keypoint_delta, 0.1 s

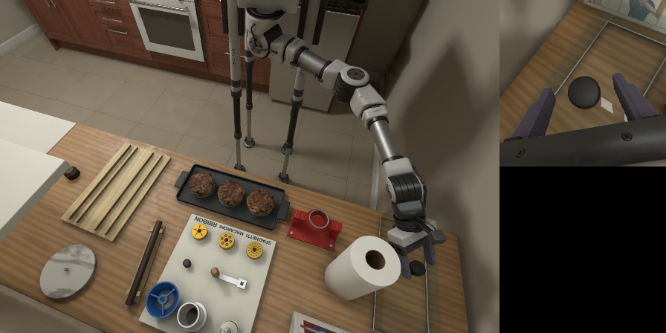R 441 692 154, 29 70 -65, -91 0 -41, 71. Base. Camera 786, 0 83 56, 100 0 0

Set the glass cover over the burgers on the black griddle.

R499500500464500484537500517
